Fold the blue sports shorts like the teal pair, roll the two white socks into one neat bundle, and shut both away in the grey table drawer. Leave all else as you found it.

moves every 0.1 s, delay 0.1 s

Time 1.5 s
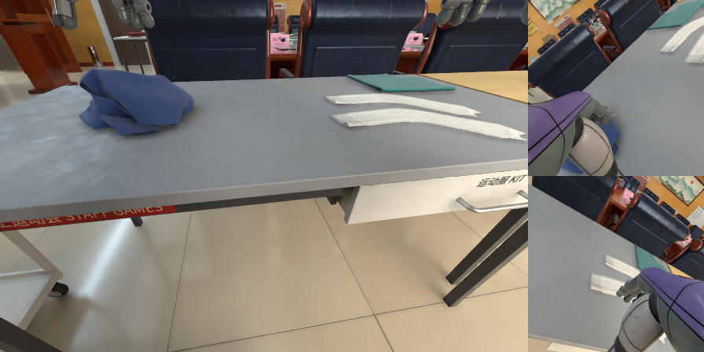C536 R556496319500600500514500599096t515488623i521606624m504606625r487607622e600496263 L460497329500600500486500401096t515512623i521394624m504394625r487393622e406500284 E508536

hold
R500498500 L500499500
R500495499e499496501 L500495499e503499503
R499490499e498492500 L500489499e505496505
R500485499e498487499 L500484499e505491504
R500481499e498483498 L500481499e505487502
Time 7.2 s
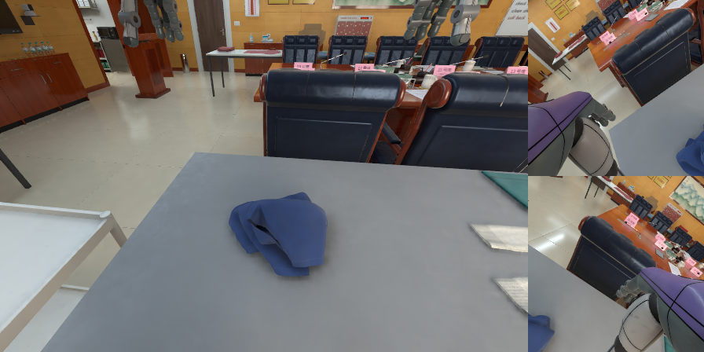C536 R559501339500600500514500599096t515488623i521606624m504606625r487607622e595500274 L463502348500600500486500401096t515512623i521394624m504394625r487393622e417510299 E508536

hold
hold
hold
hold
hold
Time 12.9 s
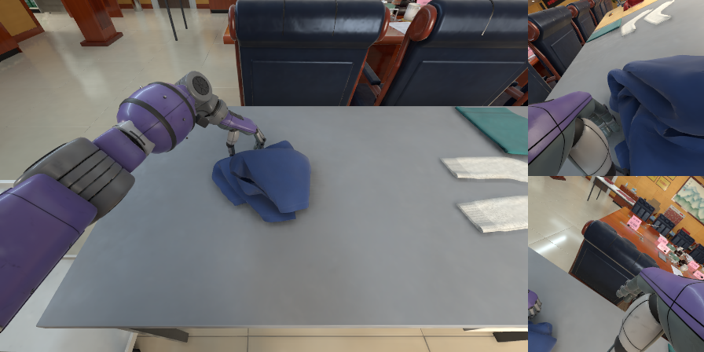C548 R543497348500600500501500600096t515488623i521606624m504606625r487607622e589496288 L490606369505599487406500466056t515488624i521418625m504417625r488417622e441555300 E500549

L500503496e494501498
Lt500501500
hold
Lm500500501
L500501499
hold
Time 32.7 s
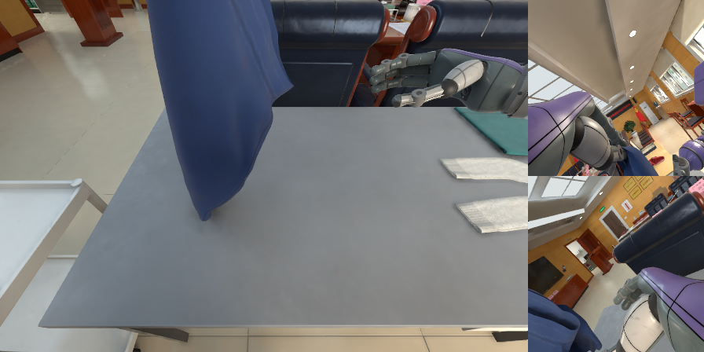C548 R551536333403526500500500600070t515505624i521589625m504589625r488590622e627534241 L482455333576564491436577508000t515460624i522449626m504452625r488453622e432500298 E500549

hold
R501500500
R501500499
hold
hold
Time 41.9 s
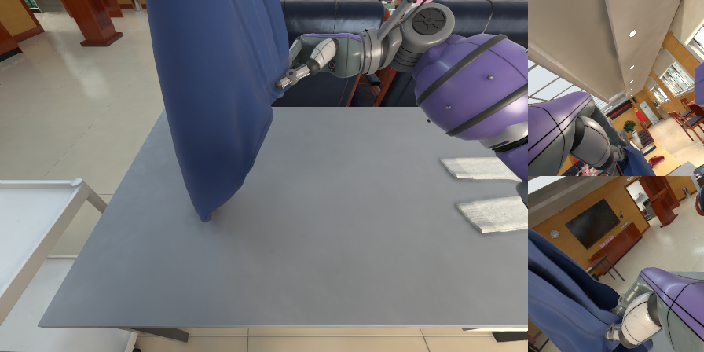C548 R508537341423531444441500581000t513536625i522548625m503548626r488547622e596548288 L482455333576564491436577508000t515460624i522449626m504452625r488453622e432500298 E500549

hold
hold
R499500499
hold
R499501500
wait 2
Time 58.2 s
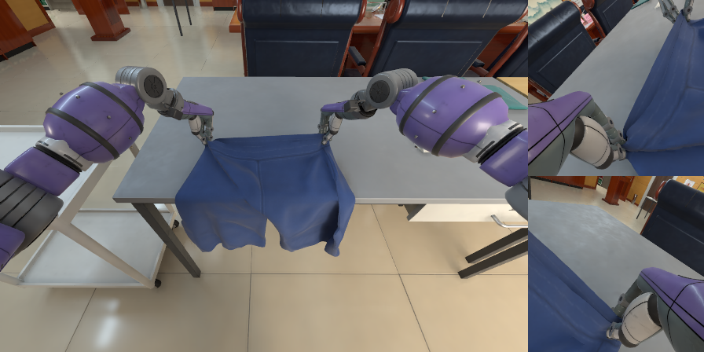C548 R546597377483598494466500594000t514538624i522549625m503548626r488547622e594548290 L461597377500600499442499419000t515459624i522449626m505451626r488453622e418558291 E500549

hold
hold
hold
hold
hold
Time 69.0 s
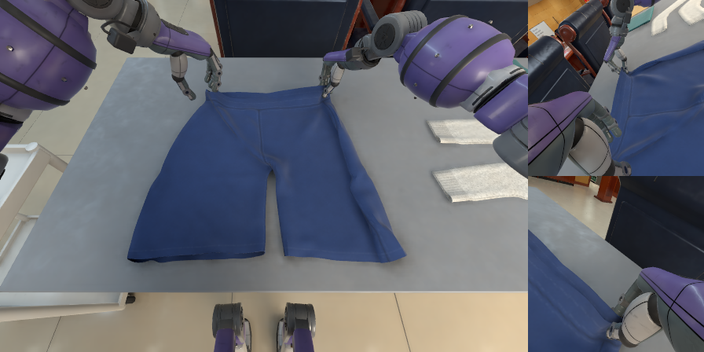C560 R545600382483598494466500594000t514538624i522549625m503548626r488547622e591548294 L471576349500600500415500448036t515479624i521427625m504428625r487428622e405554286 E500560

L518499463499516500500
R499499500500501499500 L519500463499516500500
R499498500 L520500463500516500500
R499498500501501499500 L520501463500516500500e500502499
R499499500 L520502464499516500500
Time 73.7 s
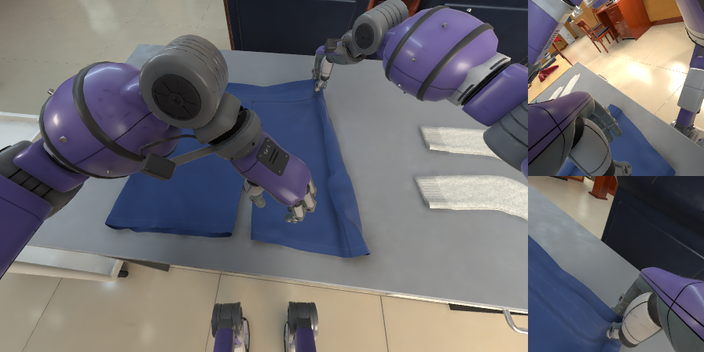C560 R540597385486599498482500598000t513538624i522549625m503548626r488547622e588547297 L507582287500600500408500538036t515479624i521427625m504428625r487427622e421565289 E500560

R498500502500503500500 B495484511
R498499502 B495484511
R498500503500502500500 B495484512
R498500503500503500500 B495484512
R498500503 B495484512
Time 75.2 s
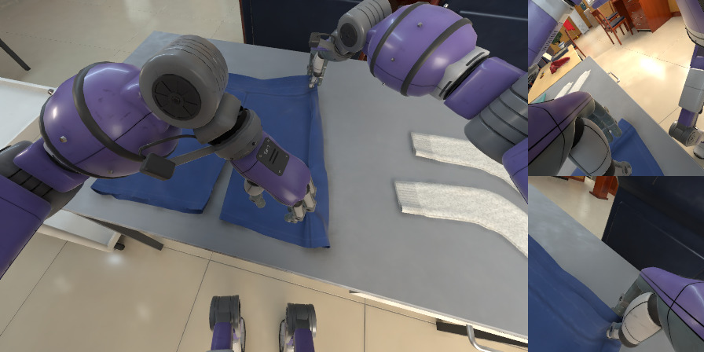C560 R536597389486599499495500600000t513538624i522549625m503548626r488547622e582546299 L507582287500600500408500538036t515479624i521427625m504428625r487427622e421565289 E500560

R498500502500502500500 B496485511
R498501502500503500500 B495485511
R499500502 B495485510
R499499502500502500500 B496486509
R498500503500502500500 B496487509
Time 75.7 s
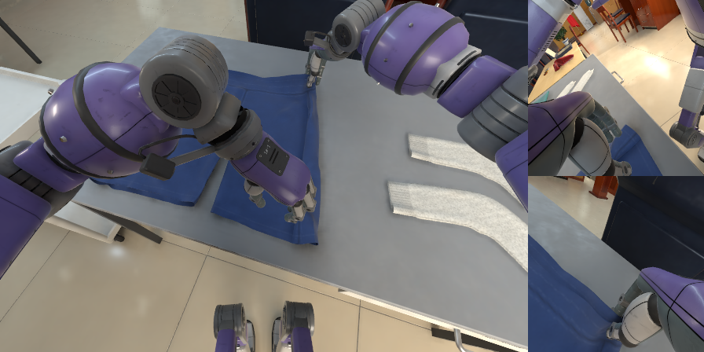C560 R535597390486599500500500600000t513538624i522549625m503548626r488547622e580546300 L507582287500600500408500538036t515479624i521427625m504428625r487427622e420565290 E500560

R498501503500502500500 B496487510
R499500502 B496488509
R499499502501502500500 B496488508
B497489508
R499500501500501500500 B497489508
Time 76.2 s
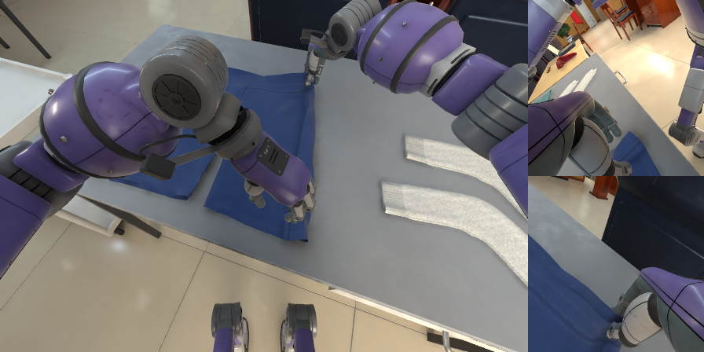C560 R535597391486599501503499600000t513538624i522549625m503548626r488547622e579546301 L507582287500600500408500538036t515479624i521427625m504428625r487427622e421565289 E500560

R499501502 B497490507
R499500502500502500500 B497490507
R499499502 B497491506
R498500502500501500500 B497492506
R499500501500501500500 B497493505
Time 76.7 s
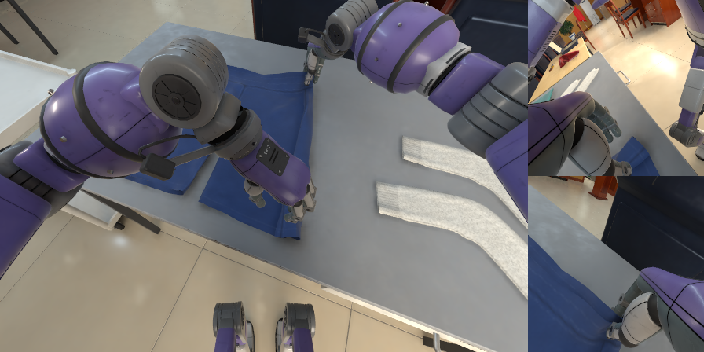C560 R534597392486599501505500600000t513538624i522549625m503548626r488547622e577546301 L507582287500600500408500538036t515479624i521427625m504428625r487427622e420565289 E500560

R499500501 B498493505
R500500501500501500500 B498493505
R500500501 B498494504
R499500501500501500500 B499495503
B499496503
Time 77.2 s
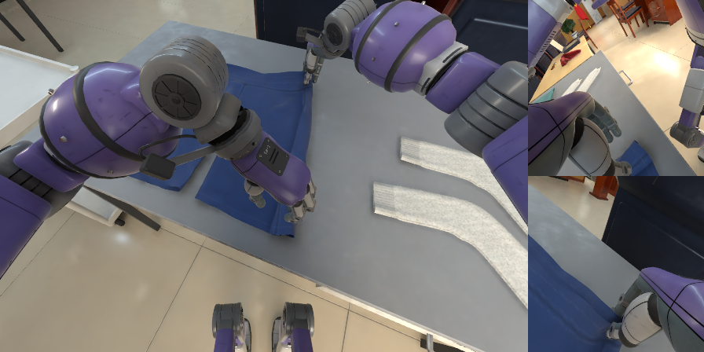C560 R534597393486599501507500600000t513538624i522549625m503548626r488547622e576546302 L507582287500600500408500538036t515479624i521427625m504428625r487427622e420565290 E500560

B499497503
B499498502
B499498501
hold
hold
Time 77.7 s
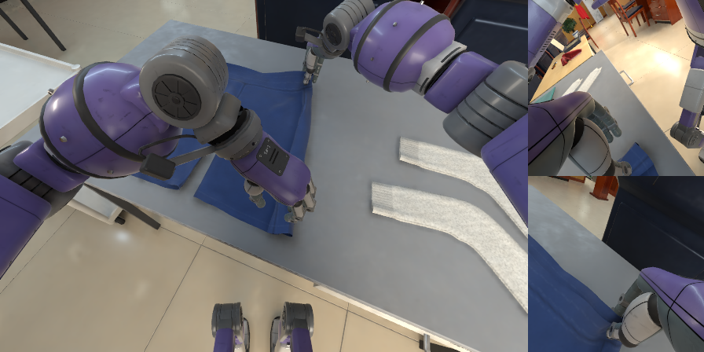C560 R534597393486599501507500600000t513538624i522549625m503548626r488547622e576546302 L507582287500600500408500538036t515479624i521427625m504428625r487427622e420565290 E500560

hold
L500504500
L501508500500499499500
L502513499499499498500
L502517499499499497500
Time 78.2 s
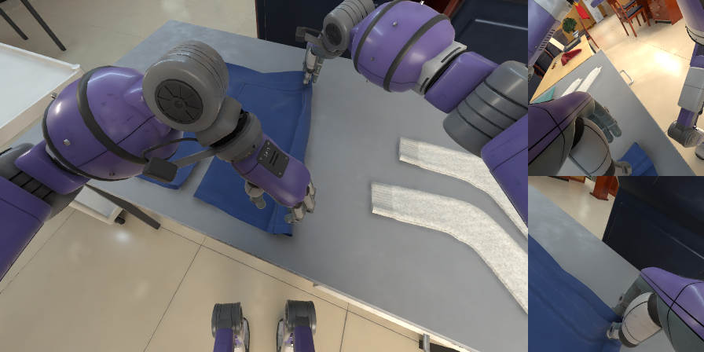C560 R534598393486599501507500600000t513538624i522549625m503548626r488547622e576546302 L507585287501600500407501538036t515479624i521427625m504428625r487427622e419567288 E500560

L502519499499499497500
L501520500499498498500
L501519500499498498500
L501520500
L500520500500500499500
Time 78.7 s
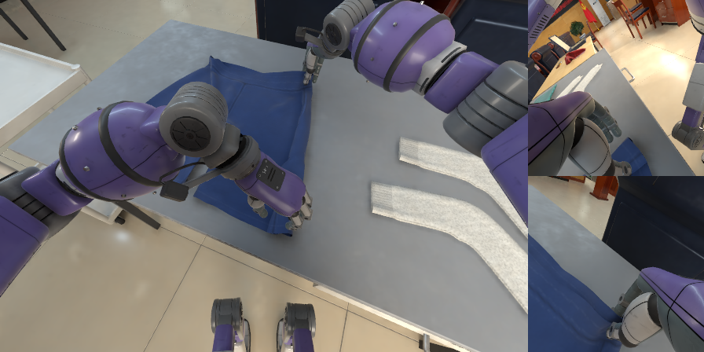C560 R534598393486599501507500600000t513538624i522549625m503548626r488547622e576546302 L509595287506600497407506535036t515479624i521427625m504428625r487427622e417573281 E500560

L500518500
L500514500
L500510500
hold
L500502500
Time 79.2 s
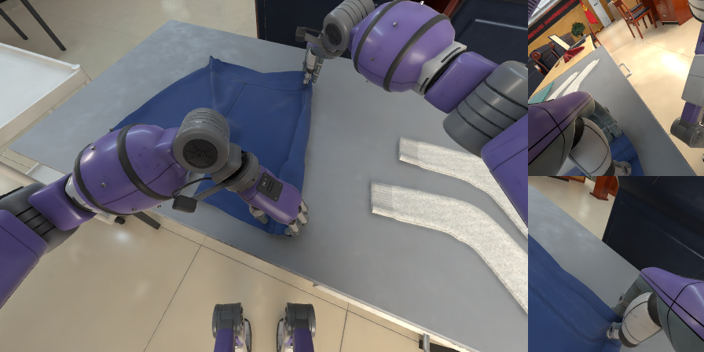C560 R534598393486599501507500600000t513538624i522549625m503548626r488547622e576546302 L509603287506600497407507535036t515479624i521427625m504428625r487428622e416575278 E500560

hold
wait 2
Lt500497500i500503500m500503500r500504500
Lt500495500i500505500m500505500r500506500
Li500505500m500505500r500506500
Lt500496500i500505500m500505500r500506500
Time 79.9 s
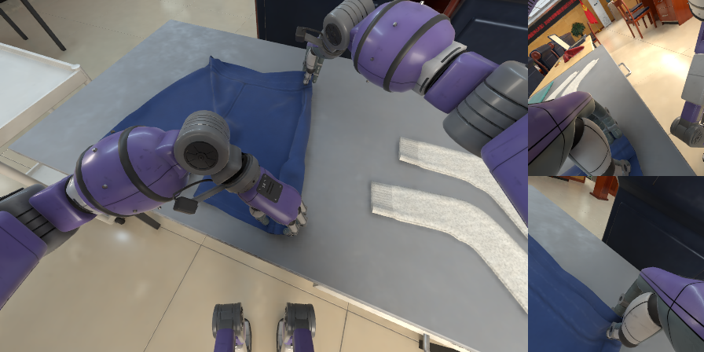C560 R534598393486599501507500600000t513538624i522549625m503548626r488547622e576546302 L509603287506600497407507535027t515475624i521432625m504433625r487434622e416575278 E500560

Lt500496500i500505500m500505500r500506500
Lt500496500i500505500m500505500r500506500
Lt500496500i500506500m500505500r500506500
Lt500495500i500506500m500505500r500506499
Lt500495500i500506500m500505500r500506499
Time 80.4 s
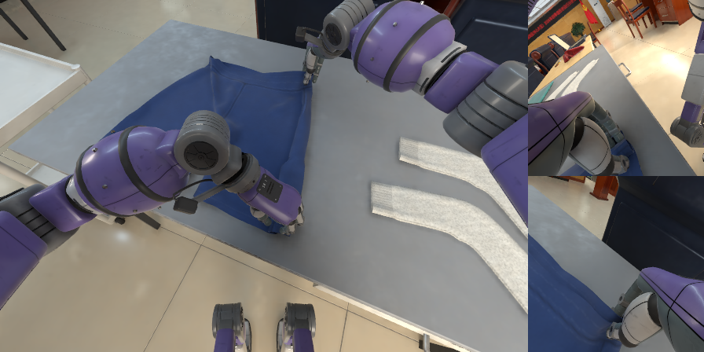C560 R534598393486599501507500600000t513538624i522549625m503548626r488547622e576546302 L509603287506600497407507535016t515470625i521439626m504439626r487442622e416575278 E500560

Lt500495500i500506500m500506500r500506500
Lt500494500i500506500m500506500r500505500
Lt500493499i500507499m500507499r501505500
Lt500496499i500507499m500508499r501506500
Li500507499m500503499
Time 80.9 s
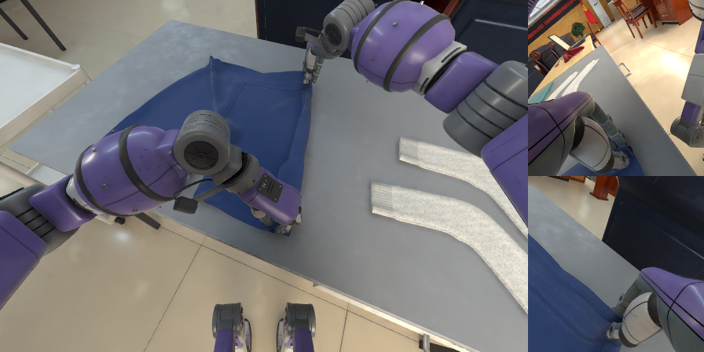C560 R534598393486599501507500600000t513538624i522549625m503548626r488547622e576546302 L509603287506600498407507535008t516468625i521447626m503444627r488450622e416575278 E500560

Li500506499
Lt500479493i499509496m501508496r500502499
Lt503463484i498517491m501513494
Lt505453473i497524486m502517491
Lt505458475m501511494
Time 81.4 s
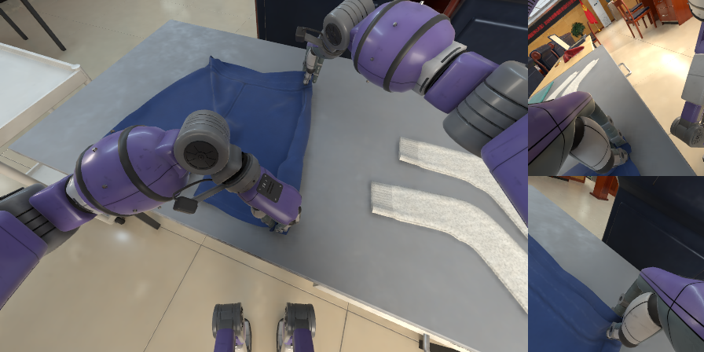C560 R534598393486599501507500600000t513538624i522549625m503548626r488547622e576546302 L509603287506600498407507535000t516462624i521449626m503451624r488453622e416575278 E500560

L500500501t505458474m502510494
Lt505458475i497528485m503509495
Li497529485m502510495
hold
L500501500t505459475i496531484
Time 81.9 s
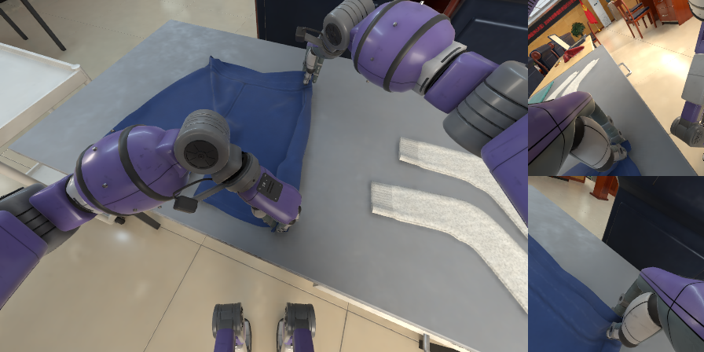C560 R534597393486599501507500600000t513538624i522549625m503548626r488547622e576546302 L509603287506600498407507535000t517459623i522447627m504452624r488453622e416575279 E500560

Lm501512494
L500501500m500512493
hold
L500501501
hold
hold
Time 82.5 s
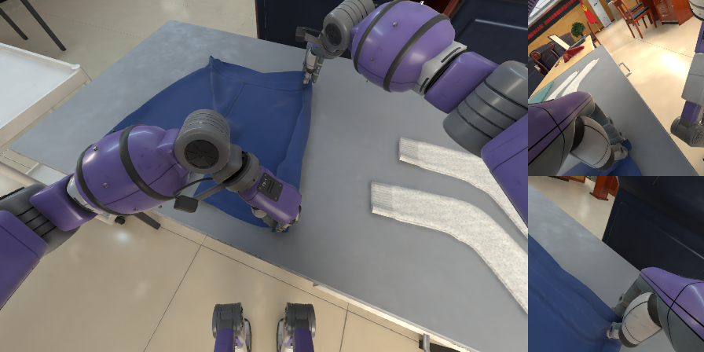C560 R534597393486599501507500600000t513538624i522549625m503548626r488547622e576546302 L509603287506600498407507535000t518459623i522447627m504452624r488453621e417575279 E500560

L500501501
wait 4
R499499500 L499498501
R499498501 L498494501
R498496501 L497489501
R497494501 L496486501
R496494501 L495485502
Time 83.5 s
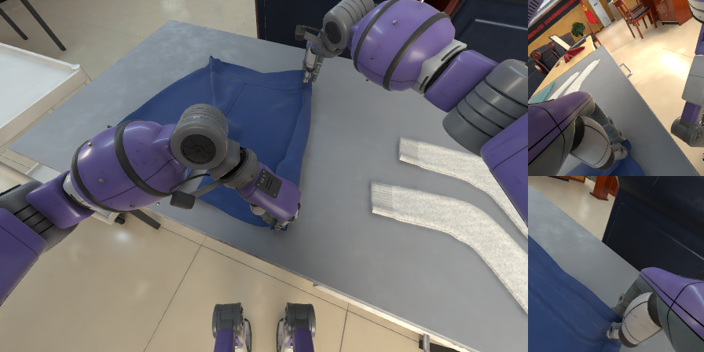C560 R533596393486599501507500600000t513538624i522549625m503548626r488547622e575545302 L508600288506600498407507535000t518459623i522447627m504452624r488453621e416573280 E500560

R496494501 L495484502
R496494501 L495484502
R497494501 L496485502
R498496501 L497488502
R498497501 L498492501
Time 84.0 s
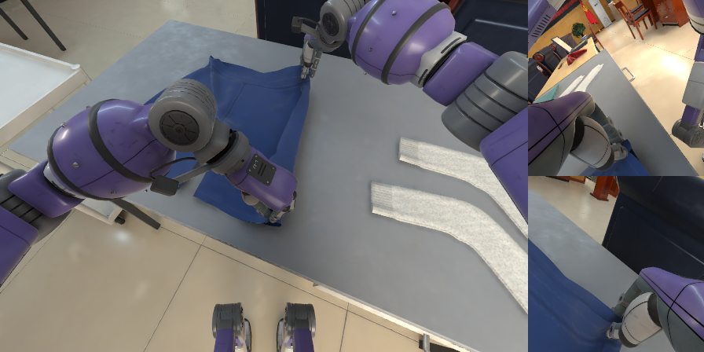C560 R531593394486599501507500600000t513538624i522549625m503548626r488547622e574544303 L505591289506600498407507535000t518459623i522447627m504452624r488453621e415570282 E500560

L498496500
Lm501512493
L500500500
hold
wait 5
R499499500 L497497501
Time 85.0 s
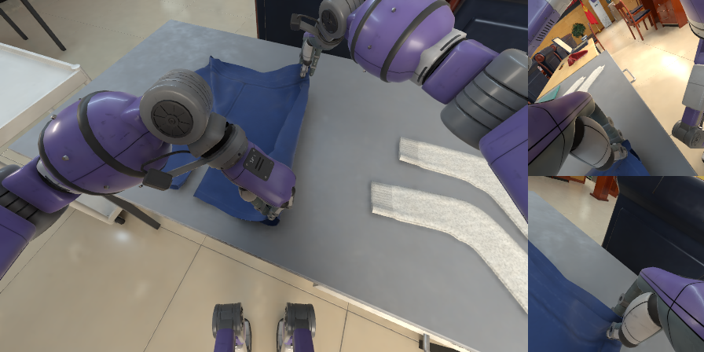C560 R531593394486599501507500600000t513538624i522549625m503548626r488547622e574543303 L505590289506600497407507535000t518459623i522447627m504452624r488453621e414569282 E500560

R498497501501501499500 L494493502
R496495501502502499500 L491489504
R495495501502502499500 L488485505
R495494501502503499500 L487483506
R495494501502503499500 L487484505
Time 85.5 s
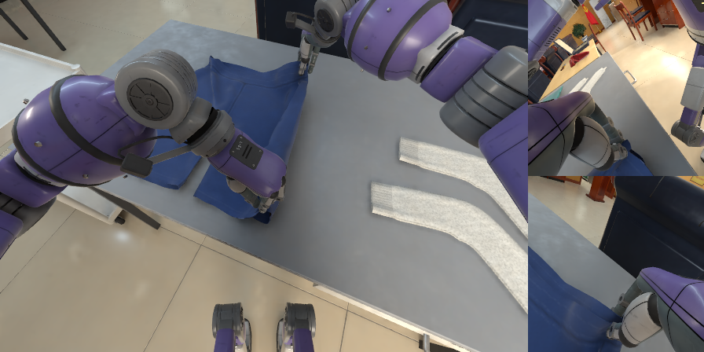C560 R529590394487599505511497599000t513538624i522549625m503548626r488547622e573543304 L499583291506600498407507535000t518459623i522447627m504452625r488453622e411565283 E500560

R495494501502502499500 L487484505
R495494501502502499500 L486484505
R495494501502503499500 L486484505
R495494501502503499500 L486484505
R495494501503502498500 L487483506
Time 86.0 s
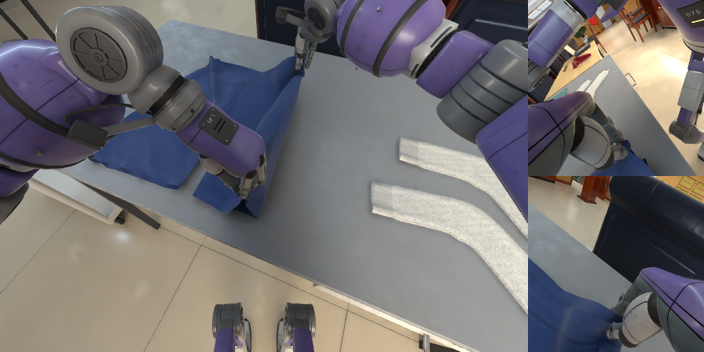C560 R526587395490599509515493599000t513538624i522549625m503548626r488547622e571541304 L492574294507600498407507535000t518459623i522447627m504452624r488453622e406560283 E500560

R496495501502502499500 L488484505
R497496501502502499500 L490488504
R497497501 L493492503
L496496501
R500499500500501500500 L499499500
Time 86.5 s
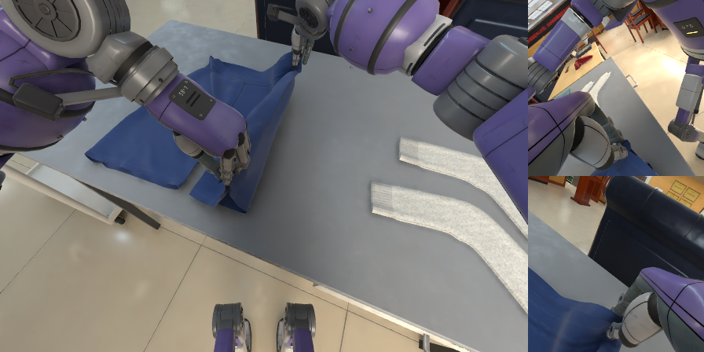C560 R524585396492599512518489598000t513538624i522549625m503548626r488547622e570541305 L487569296506600497407507535000t518459623i522447627m504452625r488453622e404556283 E500560

hold
R500500500
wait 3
R500500501
hold
R500500500
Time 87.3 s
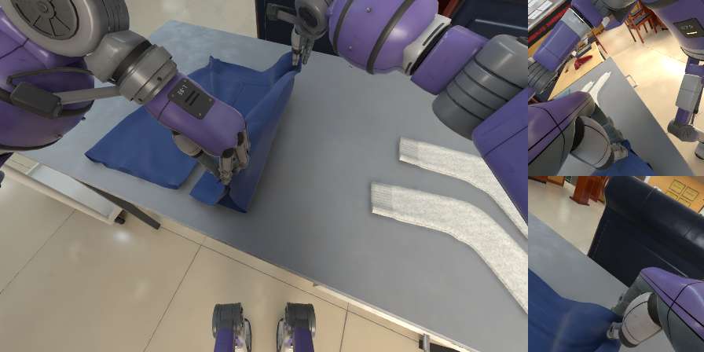C560 R524585396492599512518490598000t513538624i522549625m503548626r488547622e570541305 L487569296506600497407507535000t518459623i522447627m504452625r488453622e404556283 E500560

hold
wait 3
B501502500
B503506500
B505512500
B507517500
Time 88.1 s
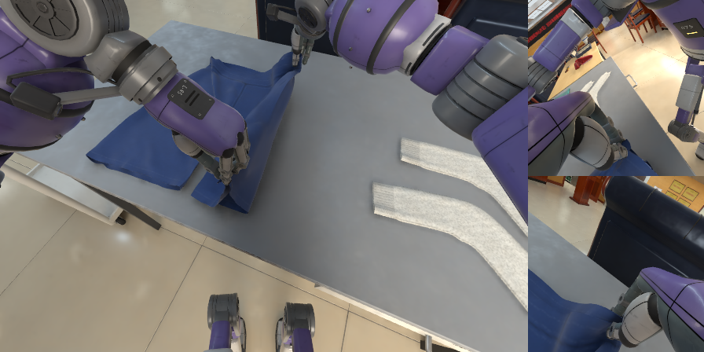C560 R524585396492599512518490598000t513538624i522549625m503548626r488547622e571541305 L487569296506600497407507535000t518459623i522447627m504452625r488453622e404556282 E500560

B509521500
B511526500
B512529500
B513532500
B514534500
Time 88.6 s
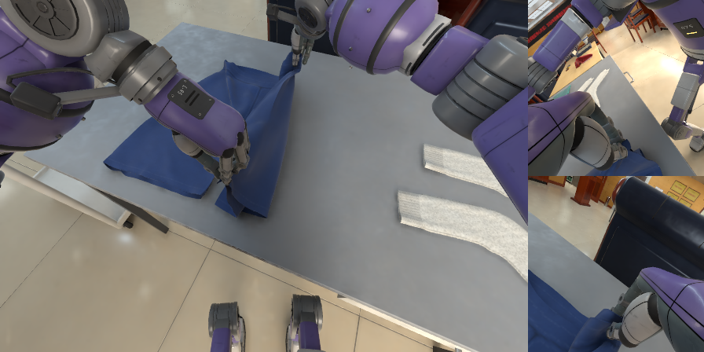C560 R524585396492599512518490598000t513538624i522549625m503548626r488547622e570541305 L487569296506600497407507535000t518459623i522447627m504452625r488453622e404556283 E500560

B515535500
B516536500
B516536500
B515536500
B515535500
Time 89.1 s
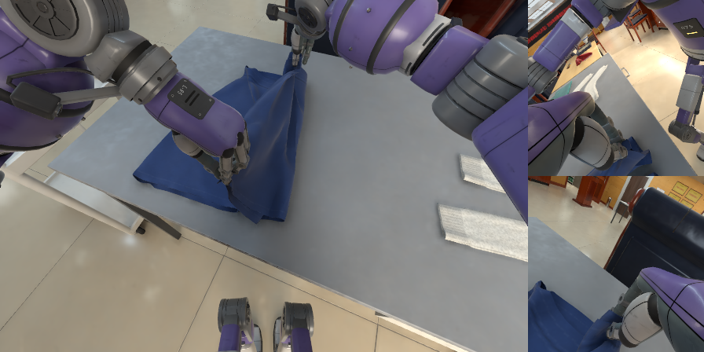C560 R525585396492599512518490598000t513538624i522549625m503548626r488547622e570541305 L487569296506600497407507535000t518459623i522447627m504452625r488453622e404556283 E500560

B514533500
B512529500
B511527500
B510523500
B508519500
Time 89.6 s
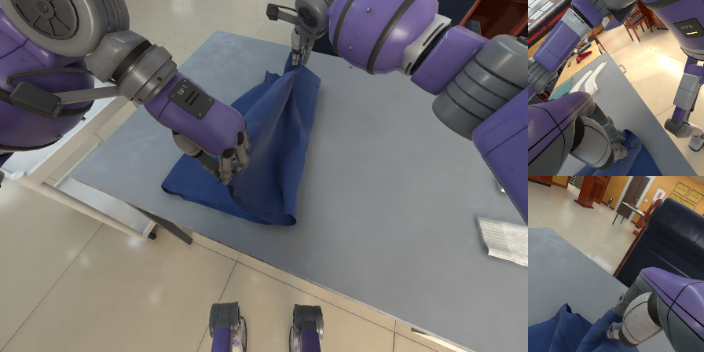C560 R525585396492599512518490598000t513538624i522549625m503548626r488547622e570541305 L487569296506600497407507535000t518459623i522447627m504452625r488453622e404556283 E500560

B506513500
B504508500
B502504500
hold
R500500500
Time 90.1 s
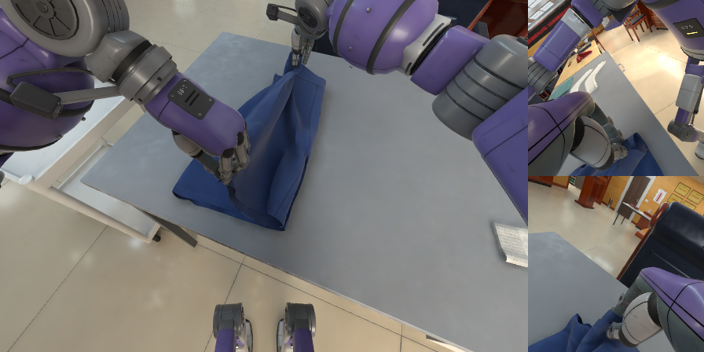C560 R525585396492599512518490598000t513538624i522549625m503548626r488547622e570541305 L487569296506600497407507535000t518459623i522447627m504452625r488453622e404556283 E500560

hold
hold
hold
hold
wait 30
R500500500500501500500 L496501501
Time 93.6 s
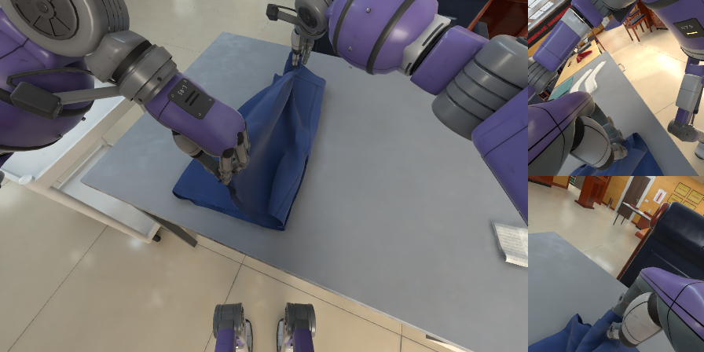C560 R524585396492599512518490598000t513538624i522549625m503548626r488547622e570541305 L487569296506600497407507535000t517459623i522447627m504452625r488453622e404556283 E500560

R500501500500502499500 L492503503
R500502500501502499500 L486506505500500501500
R499502500501503499500 L482508506
R500503500500504498500 L481510507501500501500
R499503500500504498500 L481511507
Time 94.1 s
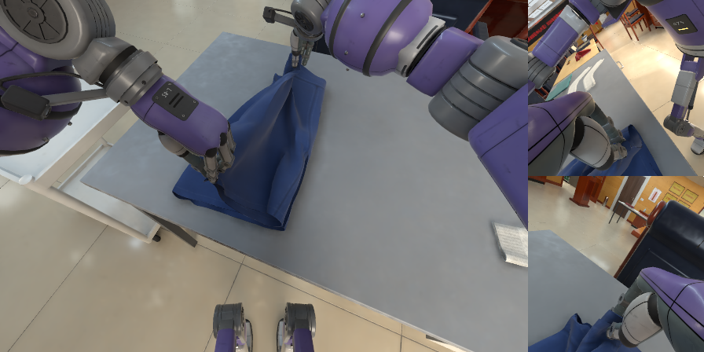C560 R524586396495599513523489597000t513538624i522549625m503548626r488547622e568541305 L479572299505600498407506535000t517459623i522447627m504452625r488453622e399556277 E500560

R499503500501503498500 L481511507500500501500
R499503500501503498500 L482511506500500502500
R499503500501504499500 L483512506
R500503500501504499500 L483513506
R499503500500504498500 L483514505501500501500
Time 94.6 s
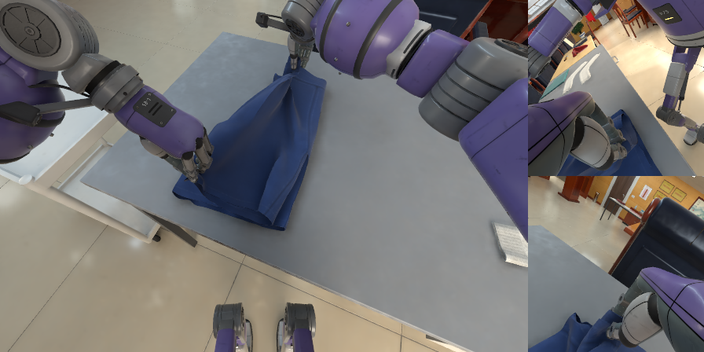C560 R524588396498599515529486595000t513538624i522549625m503548626r488547622e566542306 L470579303504600498407504535000t517458623i522447627m504452625r488453621e394556271 E500560

R499503500500504498500 L484514505
R499503500501505497500 L484516506501500502500
R499504500501505497500 L485516505
R498504500501505498500 L486517505
R499504500500505498500 L486518505500500501500
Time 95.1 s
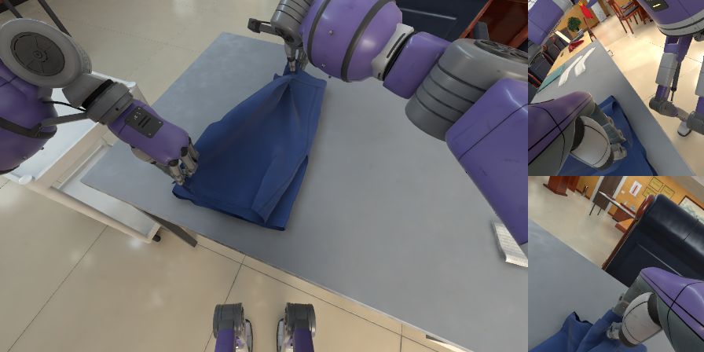C560 R524590396504599516537484592000t513538624i522549625m503548626r488547622e561542306 L461588306502600499407502536000t516458623i522447626m504452625r488453621e391556266 E500560

R499504501500505498500e490495502 L488518504500500502500
R498503501501505498500e489493503 L489519503501500502500
R499504501501507499500 L490520503502500504500
R498505500500508499500e485495501 L492519502502500505500
R499505500500506499500e487495502 L495516501502500504500
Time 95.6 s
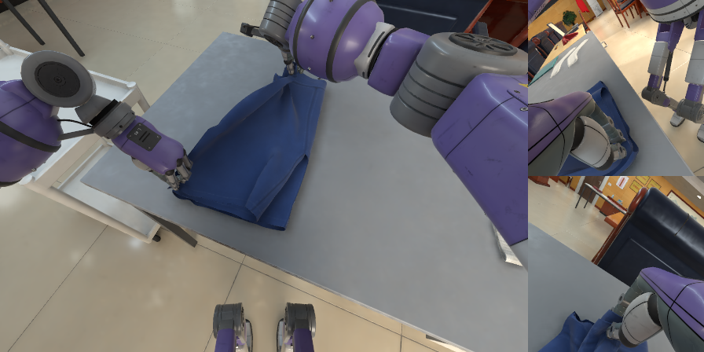C560 R523593396509598515547482587000t513538624i522549625m503548626r488547622e554540308 L455598308496600501407496536000t517458623i522447627m504451625r488453621e390558263 E500560

R499502501500505500500 L497511501501500503500
L498505500501500502500
hold
hold
L500500500
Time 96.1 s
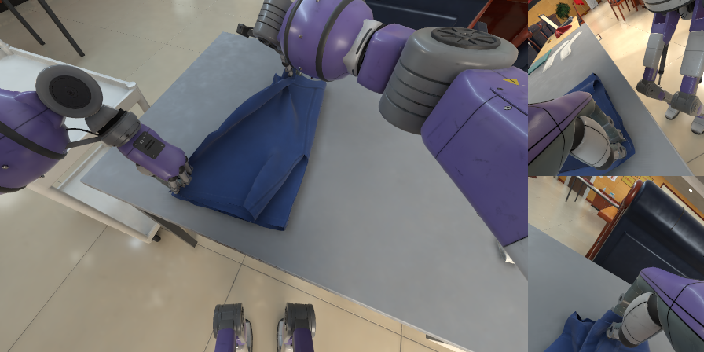C560 R523593396509598515551483584000t513538624i522549625m503548626r488547622e552539308 L454601308493600503407493536000t517458623i522446627m504452625r488453621e390558262 E500560

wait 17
Rt507537480i497479489m502490494r499503500
Rt504515493i499498497m501504498r500508500
Rt502492499i500516501m500517499r499518500
Rt502485501i500520501m500516500r499521501
Rt502482501i499520499m500518500r500514500
R500501500t500490501i499509499m500508500
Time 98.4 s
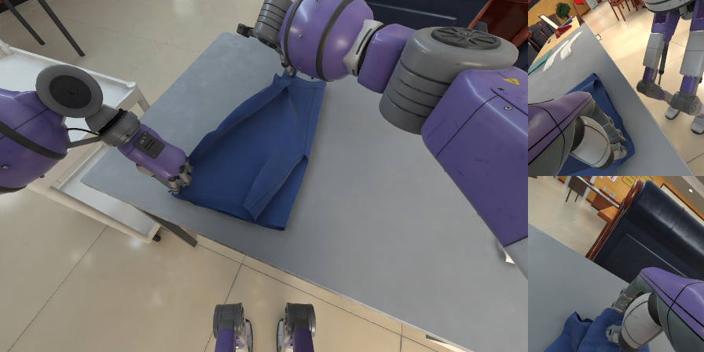C560 R523593396509598515551482584021t515529624i521565626m504564625r486567622e552539308 L454601308493600503407493536000t517458623i522446627m504452625r488453621e390558262 E500560

Rt500497500i500502500
Rt500501500m500499500
R499500500
R498500501i500499500
R497500501
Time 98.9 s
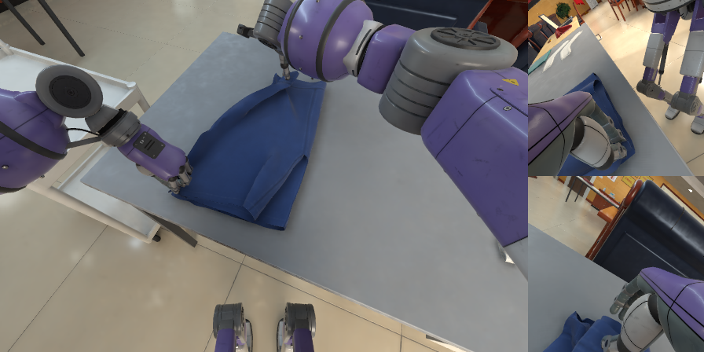C560 R523593396509598515551482584031t515524624i521570626m504569625r487569622e551539308 L454601308493600503407493536000t517458623i522446627m504452625r488453621e390558262 E500560

R496500501
R495499502
R494497503
R493494502
R491491501
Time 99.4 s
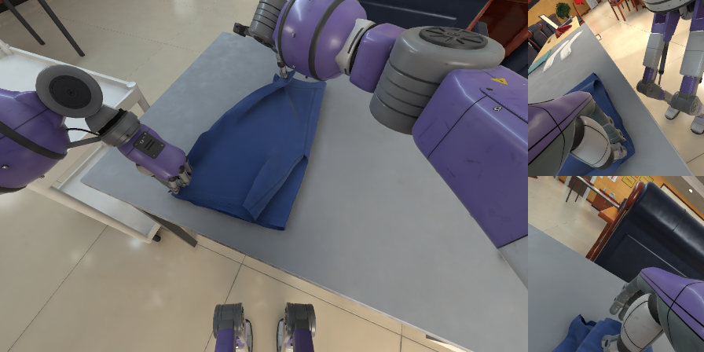C560 R520592397509598515551482584030t515524624i521570626m504569625r487569622e547539308 L454601308493600503407493536000t517458623i522446627m504452625r488453621e390558262 E500560

R493487501500496500500
R494483499500490500500
R497478496500487500500
R500473493500486500500
R503473488498486501500
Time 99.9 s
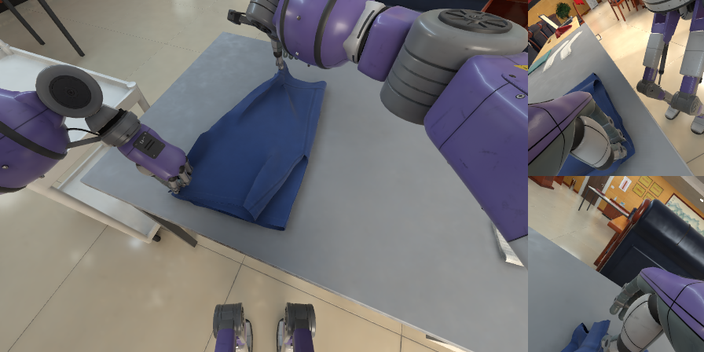C560 R517581396507598517535482592030t515524624i521569626m504569625r487569622e556534308 L454601308493600503407493536000t517458623i522446627m504452625r488453621e390558262 E500560

R506476485496487501500
R505485488497491501500
R502494495499496501500
hold
R500500500
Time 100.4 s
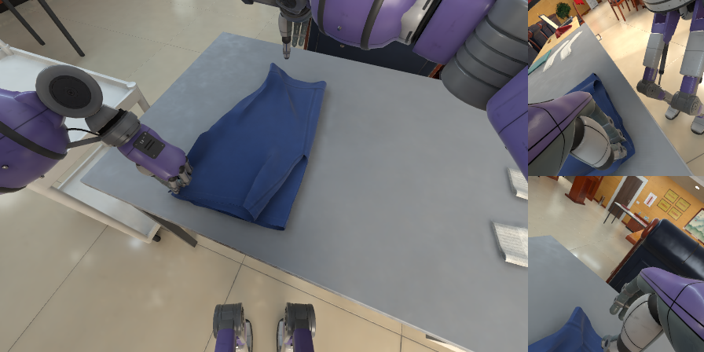C560 R519574391503599514522486596030t515524624i521569626m504569625r487569622e566530307 L454601308493600503407493536000t517458623i522446627m504452625r488453621e390558262 E500560

hold
hold
R500501495499498500500
R499501488499496500500
R498500478500493500500
